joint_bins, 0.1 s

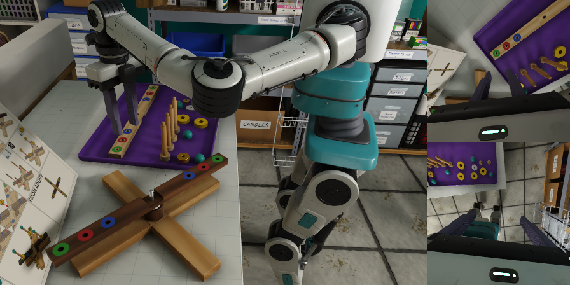R joints 140 38 -93 116 -42 98 -100, 277 -128 347, 0 0 -100, 0 -100 0, 128. L joints 76 53 -64 83 -100 106 10, 507 368 116, -4 2 -100, -29 -96 0, 44. Torso joints 388. Base. Camera 102 991 568, 22 -79 -57, -95 -29 3

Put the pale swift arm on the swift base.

128 128 128 128 128 128 128 255 129 122 126 125 127 127 117 87 128 128 128 128
